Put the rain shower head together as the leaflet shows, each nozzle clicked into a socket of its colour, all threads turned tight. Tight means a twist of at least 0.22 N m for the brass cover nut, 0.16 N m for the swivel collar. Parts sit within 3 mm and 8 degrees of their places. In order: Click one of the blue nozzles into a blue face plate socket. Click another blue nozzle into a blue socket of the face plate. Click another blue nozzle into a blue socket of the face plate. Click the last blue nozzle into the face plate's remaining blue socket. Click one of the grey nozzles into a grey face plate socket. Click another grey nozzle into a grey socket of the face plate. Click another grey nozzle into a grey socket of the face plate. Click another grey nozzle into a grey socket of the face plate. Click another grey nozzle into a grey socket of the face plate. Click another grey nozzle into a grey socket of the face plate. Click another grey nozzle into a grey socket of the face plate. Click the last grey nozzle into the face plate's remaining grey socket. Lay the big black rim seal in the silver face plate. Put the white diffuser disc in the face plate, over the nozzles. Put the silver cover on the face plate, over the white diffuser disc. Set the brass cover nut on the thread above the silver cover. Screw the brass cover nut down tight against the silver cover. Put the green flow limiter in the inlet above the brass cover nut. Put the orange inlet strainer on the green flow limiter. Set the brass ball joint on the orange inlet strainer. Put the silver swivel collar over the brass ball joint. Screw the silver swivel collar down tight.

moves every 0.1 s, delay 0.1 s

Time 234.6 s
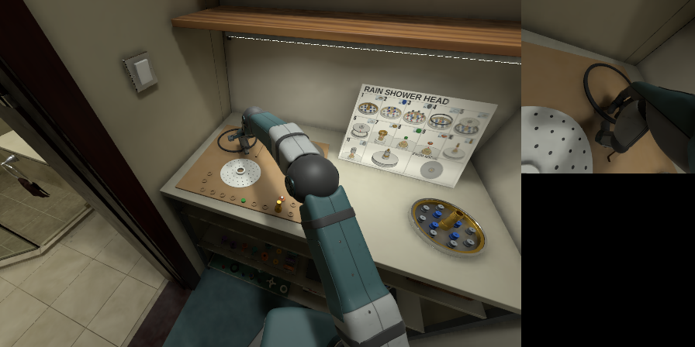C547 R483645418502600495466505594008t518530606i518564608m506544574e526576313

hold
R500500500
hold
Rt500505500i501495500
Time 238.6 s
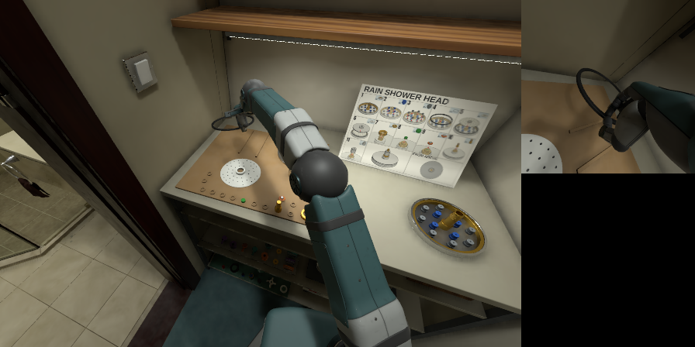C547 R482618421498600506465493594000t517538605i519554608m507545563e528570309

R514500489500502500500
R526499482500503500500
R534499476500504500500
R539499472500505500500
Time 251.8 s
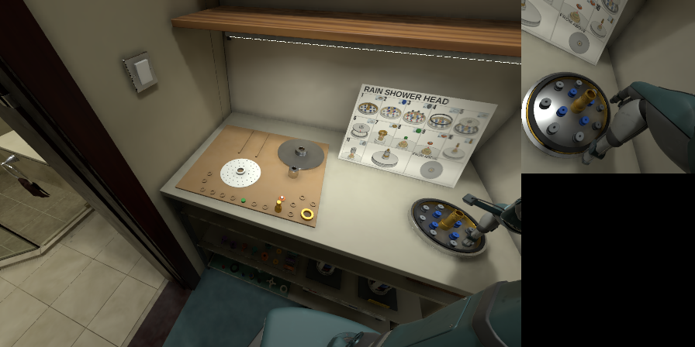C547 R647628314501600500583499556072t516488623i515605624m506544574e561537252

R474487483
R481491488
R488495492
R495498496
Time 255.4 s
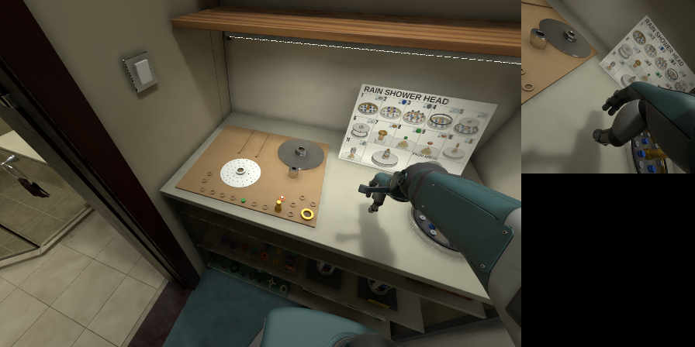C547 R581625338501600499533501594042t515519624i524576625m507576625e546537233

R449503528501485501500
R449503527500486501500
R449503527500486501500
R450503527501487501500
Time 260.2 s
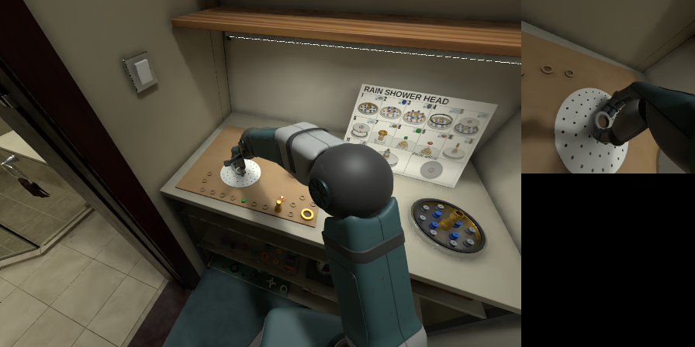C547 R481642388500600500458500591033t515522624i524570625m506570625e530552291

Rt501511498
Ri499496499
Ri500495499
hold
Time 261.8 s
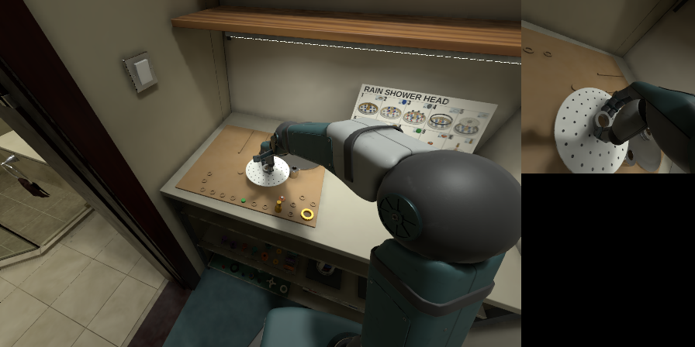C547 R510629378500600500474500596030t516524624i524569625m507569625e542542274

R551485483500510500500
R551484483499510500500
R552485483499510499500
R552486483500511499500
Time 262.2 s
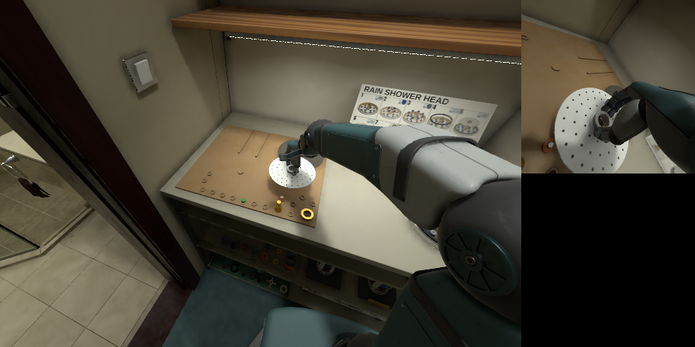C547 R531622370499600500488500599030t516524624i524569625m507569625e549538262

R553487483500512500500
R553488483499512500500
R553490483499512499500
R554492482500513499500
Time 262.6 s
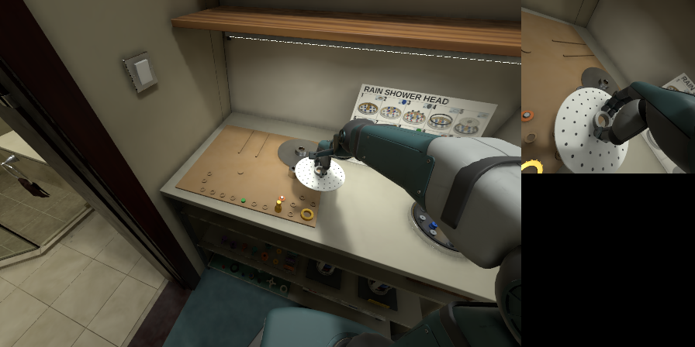C547 R552617363499600500506500600030t516524624i524569625m507569625e551536251

R555494482500513499500
R555497482499513499500
R555499482499514499500
R555501481500514500500
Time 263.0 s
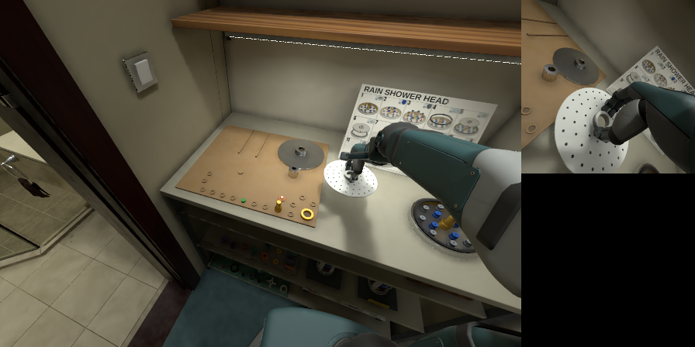C547 R574615355500600500525500597030t516524624i524569625m507569625e551536245

R556502481500514499500
R556504481500514499500
R555505481500514499500
R555505480500514499500
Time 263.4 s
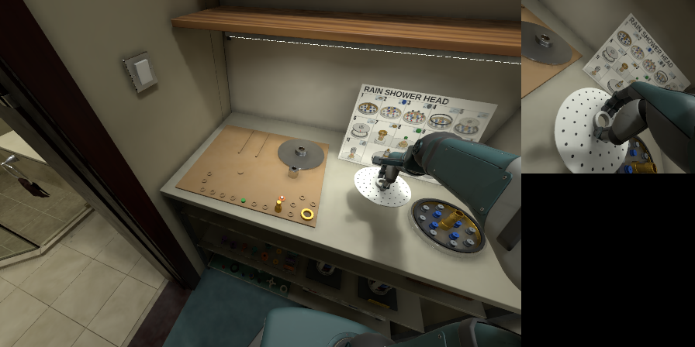C547 R596617347500600500544500590030t516524624i524569625m507569625e550536244

R555505480499514500500
R555506481499513500500
R555506481500513499500
R555506480500512499500
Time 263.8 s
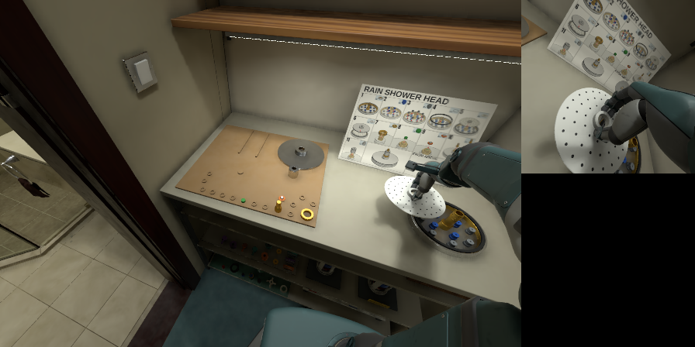C547 R621619339499600500563500577030t516524624i524569625m507569625e554536249

R554506479500512499500
R550505481500511499500
R543504484500509499500
R532503488500506499500
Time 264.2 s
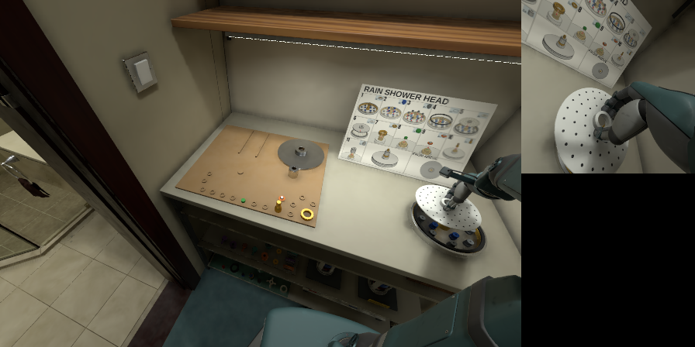C547 R639621333500600500574500568030t516524624i524569625m507569625e559537253

R521502492500504499500
R511501495
hold
hold
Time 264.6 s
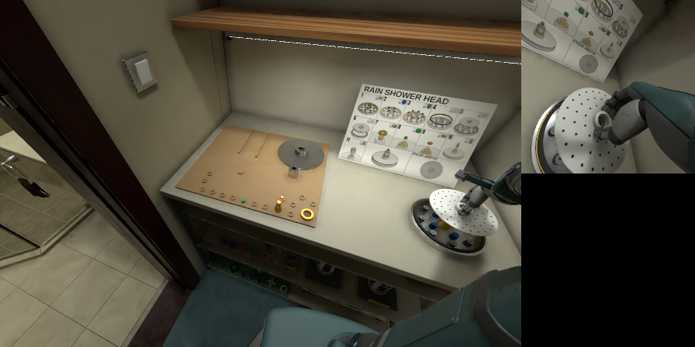C547 R646622330500600500577499564030t516524624i524569625m507569625e563538256

hold
hold
hold
hold
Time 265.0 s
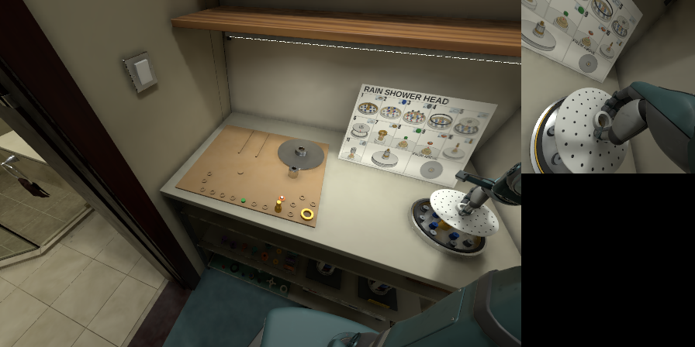C547 R647622330500600500577499564030t516524624i524569625m507569625e563538256

hold
Rm499493498
hold
hold
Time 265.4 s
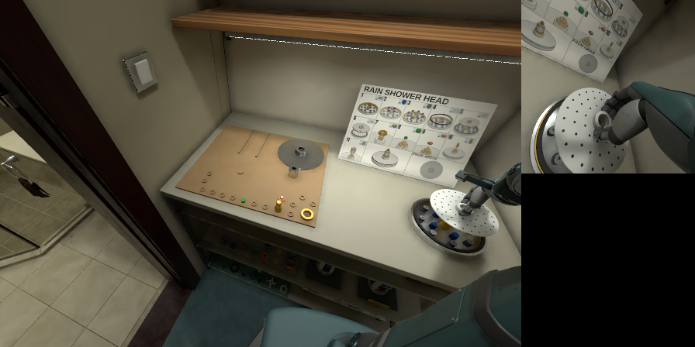C547 R647622330501600500577499564030t516524624i524570625m506569625e563538256

R500504499
R499508499
R499509499
R500508500
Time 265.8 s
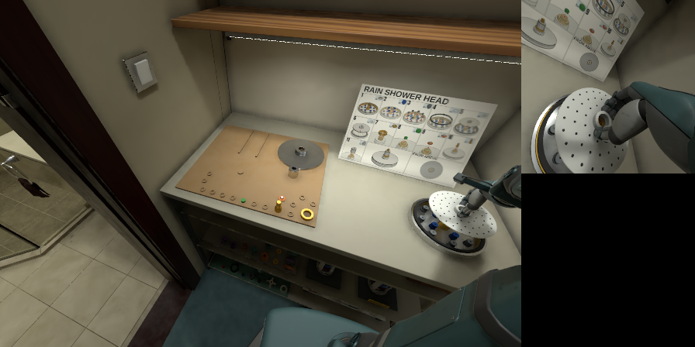C547 R646625329500600500577499564030t516524624i524570625m506569625e564538256

R500505500
hold
hold
hold
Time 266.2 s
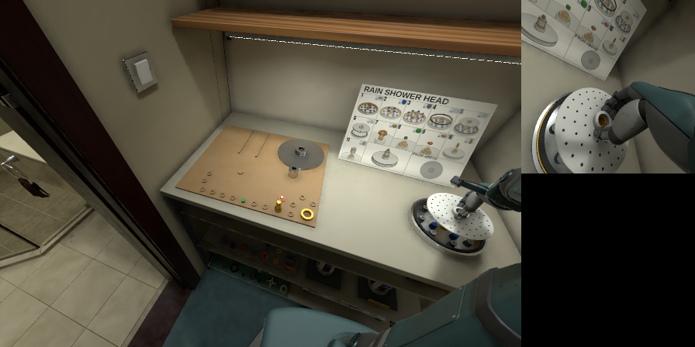C547 R646626329500600500577499564030t516524624i524570625m506569625e564538256

R500506500
R500513500
R500521500
R500524500
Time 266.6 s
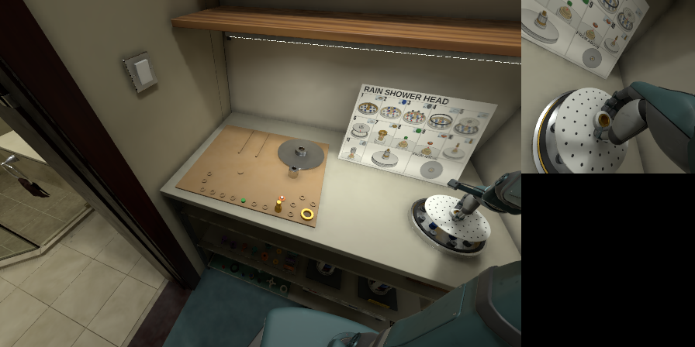C547 R646630330501600500577499564030t516524624i524570625m506569625e565538257

R500520500
R500513500
R500506500
hold
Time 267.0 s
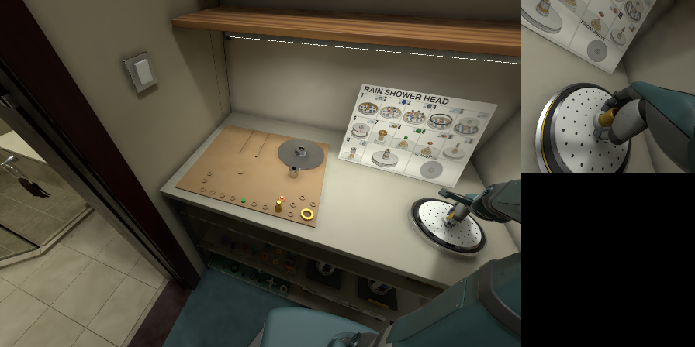C547 R646638330500600500577499564030t516524624i524570625m506569625e568539260

hold
hold
Rt500507498i499496499m500497499
Rt500501500i500499500m500499500
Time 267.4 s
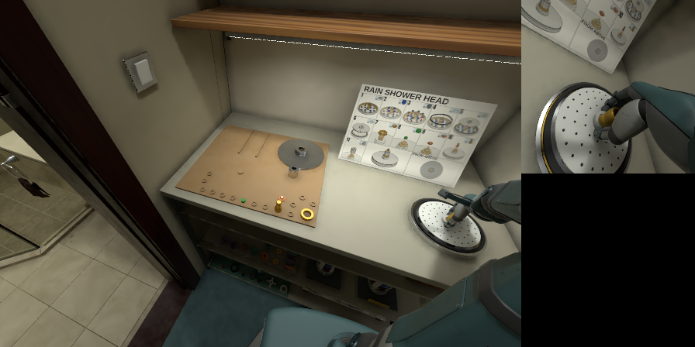C547 R646638330500600500577499564031t516524624i524570625m506569625e569539260

Rt500498500i500502500m500502500
Rt500496500i500505500m500504500
Rt500493500i500508500m500508500
Rt500493500
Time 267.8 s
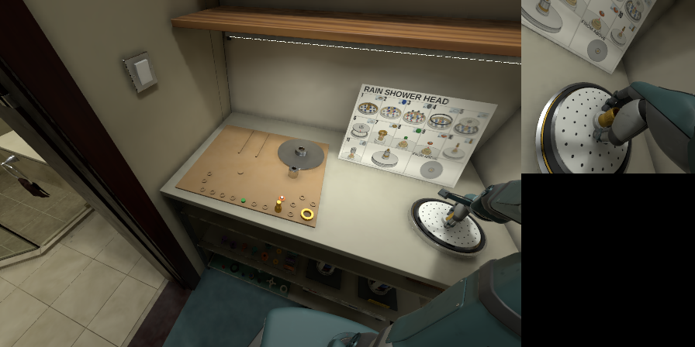C547 R646638330501600500577499564037t515521624i524573625m506572625e569539260

Rt500496500
Ri500501500
R500496500
R500489500
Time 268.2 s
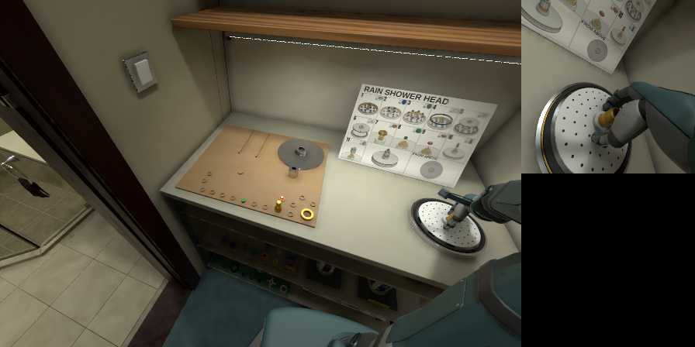C547 R646638330500600500577499564048t515515624i524578625m506578626e569539260

R500479500
R500469500
R500469500
R500477500
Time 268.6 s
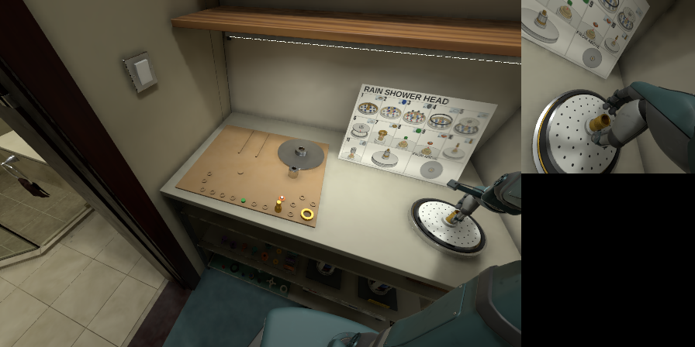C547 R646628330501600501577499564048t515515624i524578625m506578626e565538257

R500488500
R500495500
hold
R500500500
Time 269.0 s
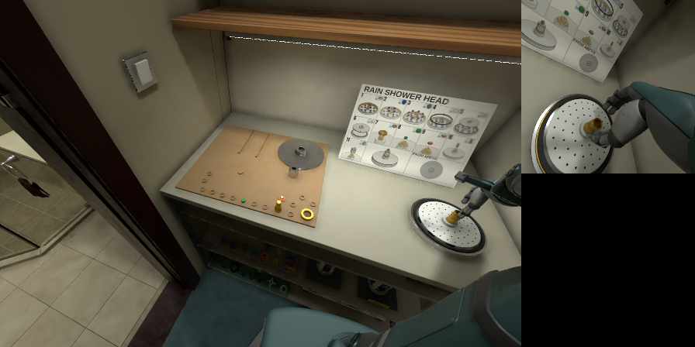C547 R646623330501600500577499564048t515515624i524578625m506578626e563538255

hold
hold
hold
hold
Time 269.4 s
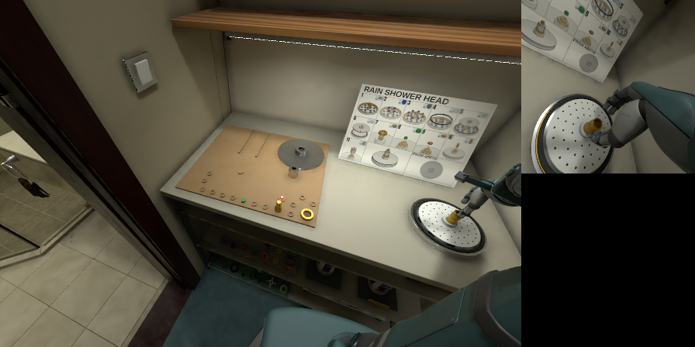C547 R646623330501600500577499564048t515515624i524578625m506578626e563538255

hold
hold
R498494502t500492500i500508500m500508500
R493488506500498500500
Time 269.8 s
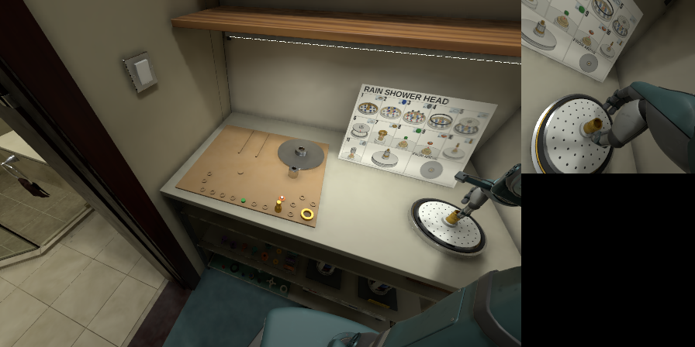C547 R646623330500600500577499564048t515515624i524578625m506578626e563538255

R481492518500494500500t500494500
R469499529500490500500
R462502535500489501500
R460502537500488501500
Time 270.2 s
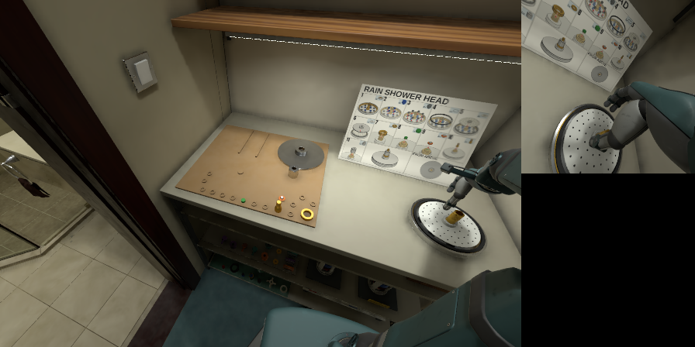C547 R637620338501600500570500572063t515508624i524586625m506586625e561537255

R459503538500488500500
R458504539500488500500
R457504538500488500500
R457504538500488500500
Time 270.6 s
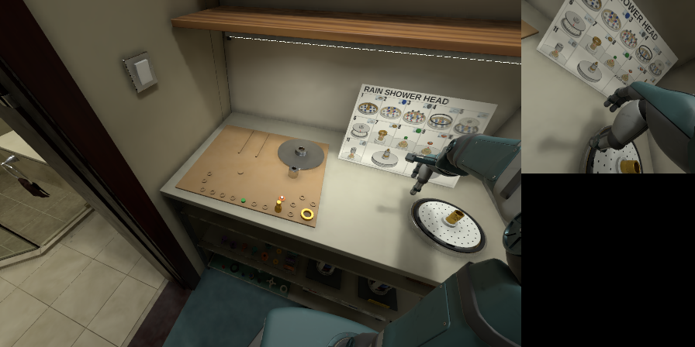C547 R618622356500600500554500584063t515508624i524586625m506586625e561538260

R457503539501489501500
R457503539501489501500
R457503539500489500500
R457504538500489500500
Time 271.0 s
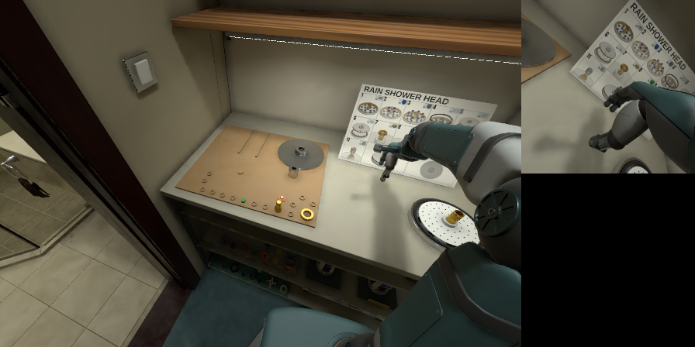C547 R600623372500600500539500592063t515508624i524586625m506586625e560540268

R457504538500490500500
R457503538501490500500
R458503538501491500500
R458503537500491501500
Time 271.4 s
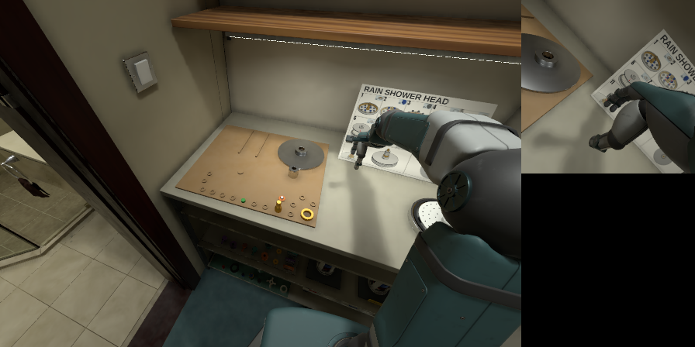C547 R583624388500600500524500597063t515508624i524586625m506586625e559543278

R457504537500491501500
R457504537501491500500
R458503537501492500500
R459503536500493500500
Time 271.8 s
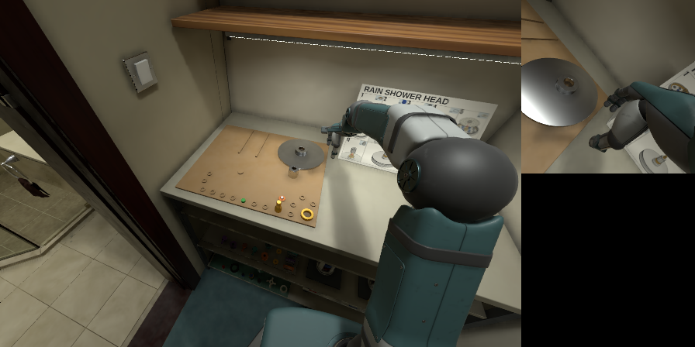C547 R565626403500600499511501599063t515508624i524586625m506586625e556549290

R462503534500493500500
R467504529501494500500
R477505519
R487505510501498500500
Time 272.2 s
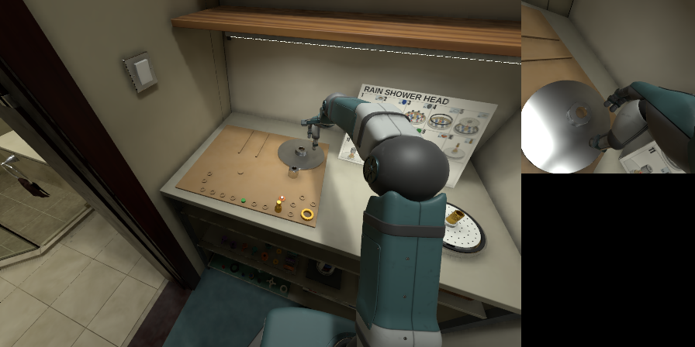C547 R553627415500600499503501600063t515508624i524586625m506586625e553555299

R494503504
hold
hold
hold
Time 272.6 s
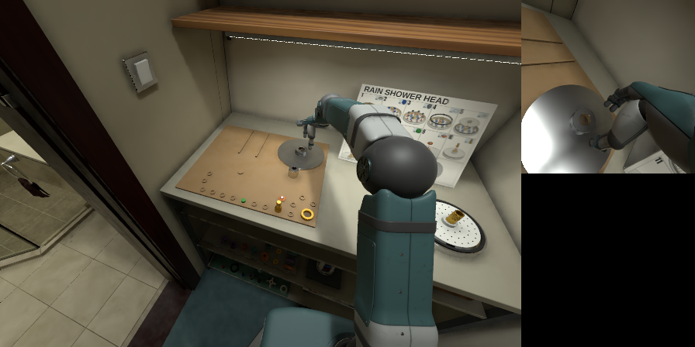C547 R551629417500600499502500600063t515508624i524586625m506586625e552557301

hold
hold
hold
hold
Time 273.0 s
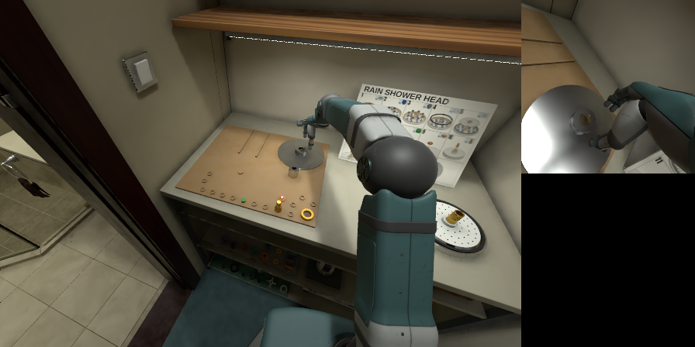C547 R551629417500600500502500600063t515508624i524586625m506586625e552557301

hold
R494505500500499500500
R488510500
R486517499500498500500
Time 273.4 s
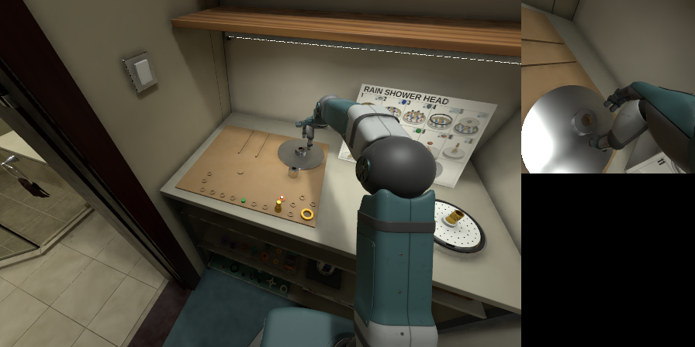C547 R548631417500600500501500600063t515508624i524586625m506586625e551558302

R488520499
R493518500500499500500
R497515500
R500509500
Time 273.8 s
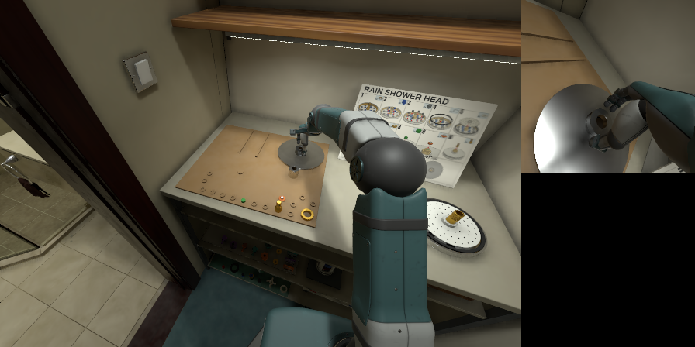C547 R545638416500600500499500600063t515508624i524586625m506586625e550559303

R500503500
hold
hold
Rt500506500i500495500m500495500
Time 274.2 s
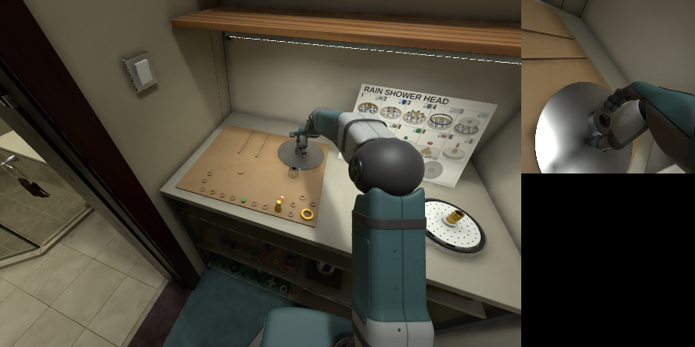C547 R545639416500600500499500600063t515508624i524586625m506586625e550559304

hold
Rt500506500i500495500m500495500
Rt500504500i500495500m500495500
Rt500504500i500495500m500495500
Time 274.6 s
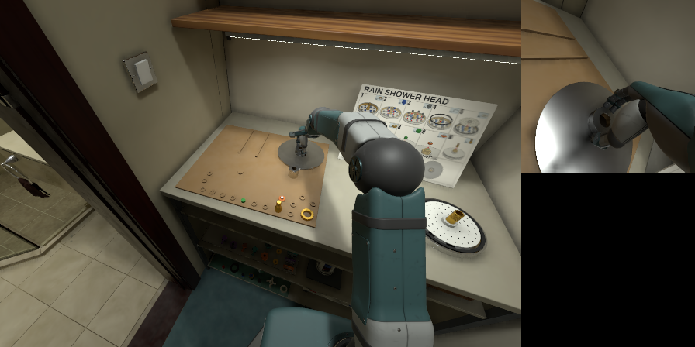C547 R545639416500600500499500600052t515514624i524581626m506581626e550559304

Ri500495500m500495500
Rt500498500i500495500m501495500
Rt500505499i499497499m500497499
Rt501517497i499493499m500493498
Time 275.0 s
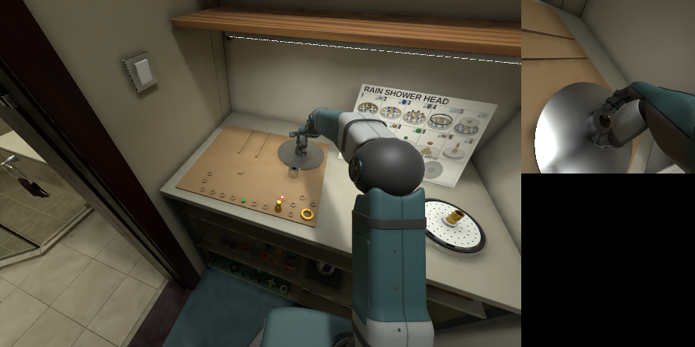C547 R545639416500600500499500600047t515514625i524575625m506576626e550559304

Rt502529494i499489498m500489496
Rt502530493i499487498m500488496
Rt502530492i498485497m500485495
Rm499485496
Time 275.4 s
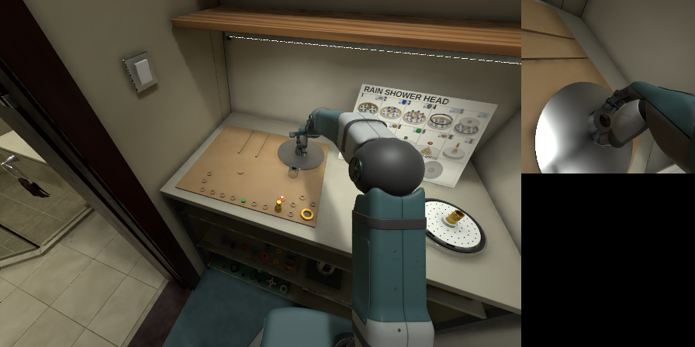C547 R545639416500600500499500600044t515517624i524575625m506576625e550559304

hold
hold
R500493500
R501487499
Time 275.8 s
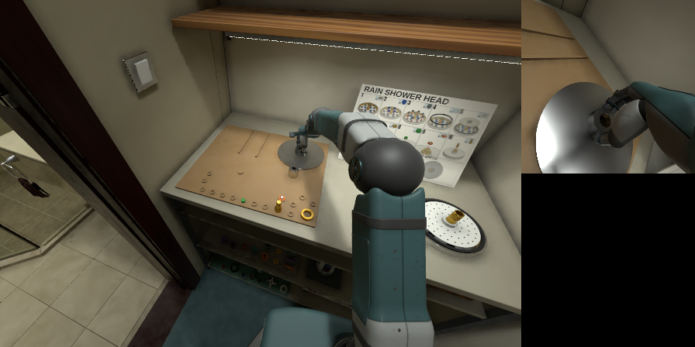C547 R545639416500600499499501600043t515517624i524575625m506576625e550559303

R506485495501501500500
R512486490500502500500
R523488480500504500500
R534489471500506500500
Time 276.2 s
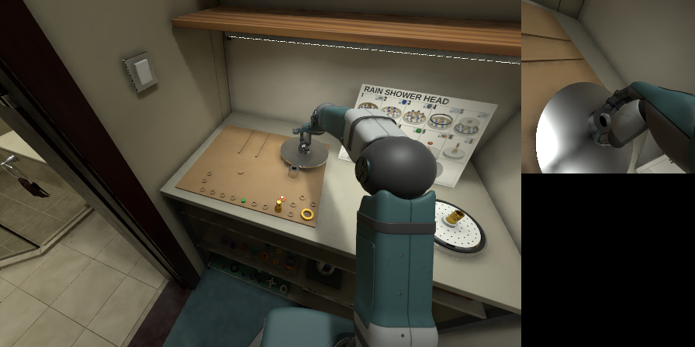C547 R550634412500600500502500600043t515517624i524575625m506576625e552555298

R540488466500507500500
R542488465500508500500
R542489465500508500500
R542488464499509500500
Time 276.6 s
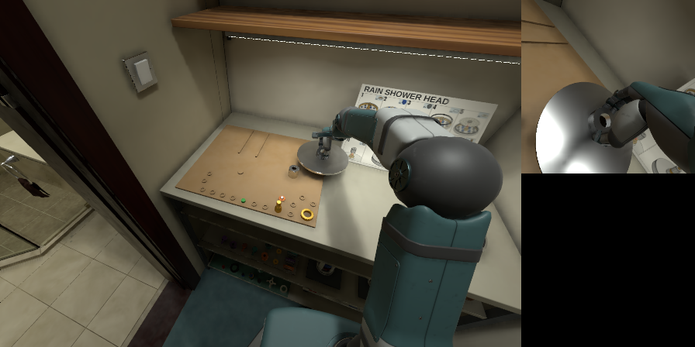C547 R565630399500600501512499599043t515517624i524575625m506576625e555548288

R543488464499509500500
R543488464499509500500
R544488464500510500500
R544488464500510500500
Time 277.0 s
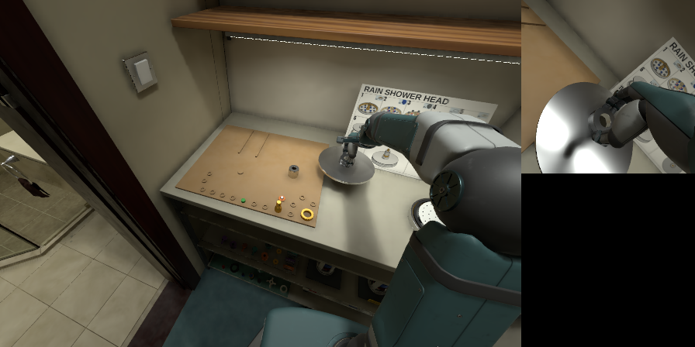C547 R583625384499600500526500597043t515517624i524575625m506576625e558542276

R544489464499510500500
R544489464499511500500
R544489464500511500500
R544489464500511499500
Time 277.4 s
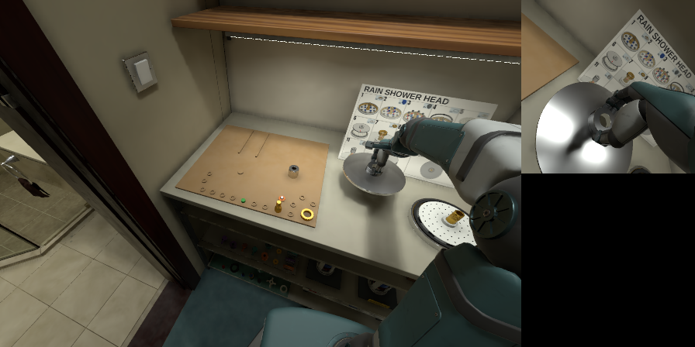C547 R601621368499600500541500591043t515517624i524575625m506576625e559539265

R544491463499512500500
R545492463499512500500
R545494463500512499500
R545496463500512499500
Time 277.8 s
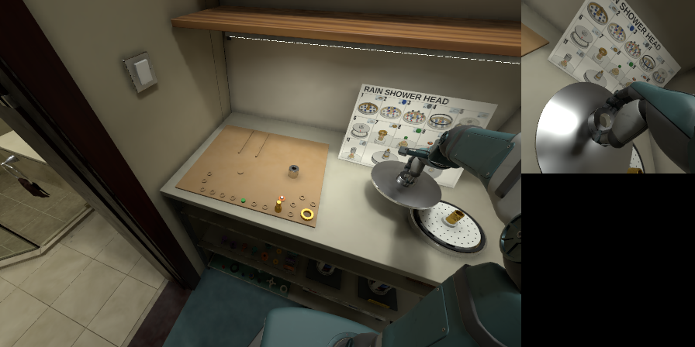C547 R618618353499600500556500583043t515517624i524575625m506576625e559538258

R545498462499513500500
R545501462499513500500
R541503465500511500500
R536503470500510499500
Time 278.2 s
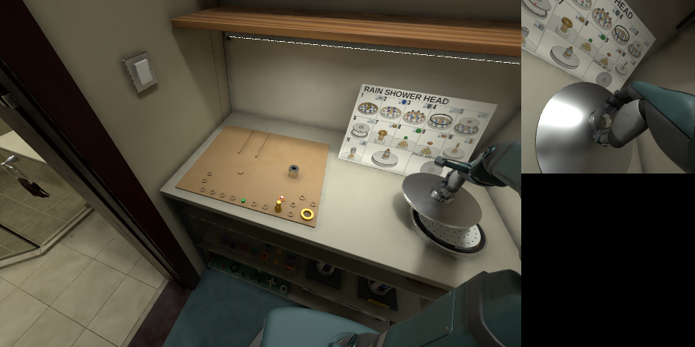C547 R638618337499600500572500569043t515517624i524575625m506576625e561537255

R527502477500507500500
R518501485499505500500
R510500492
hold
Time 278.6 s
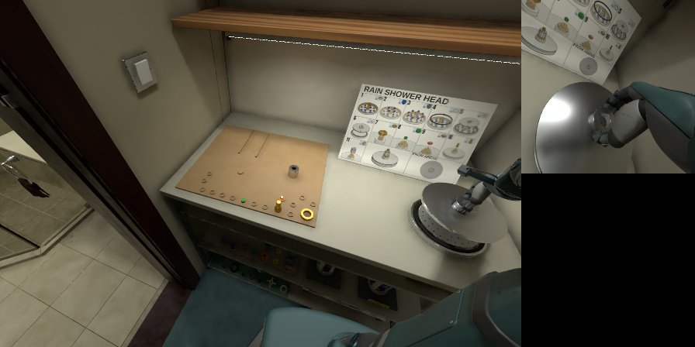C547 R646619330499600500577501564043t515517624i524575625m506576625e562538255

hold
hold
hold
hold
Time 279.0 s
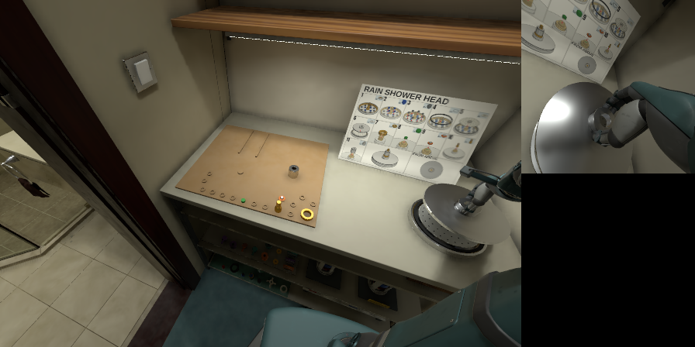C547 R647619330499600500577501564043t515517624i524575625m506576625e563538255

hold
hold
hold
R499503500t501529493i499485497
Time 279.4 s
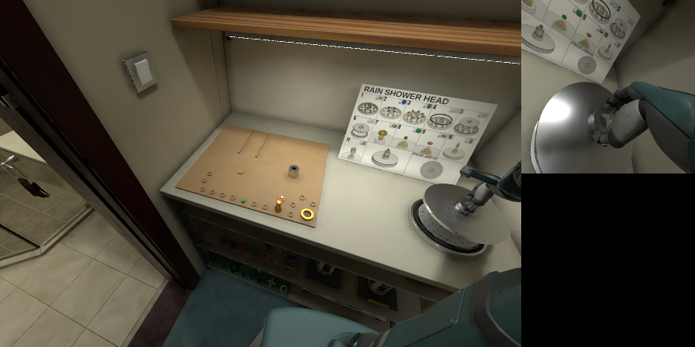C547 R647619330499600500577501564043t515517624i524575625m506576625e563538255

R499508500
R499513500
R499514500
R500511500
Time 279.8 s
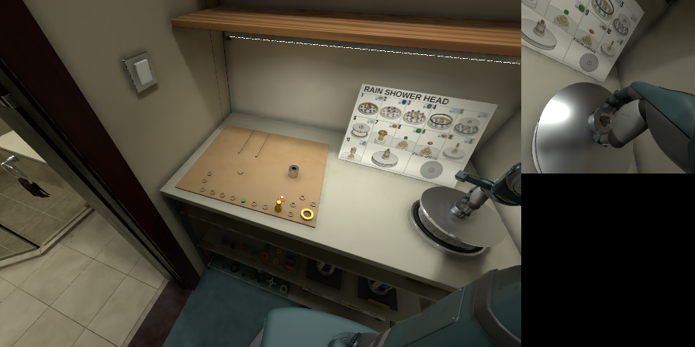C547 R646624330499600500577501564043t515517624i525575625m506576625e564538256

R500508499
R500504499
hold
hold
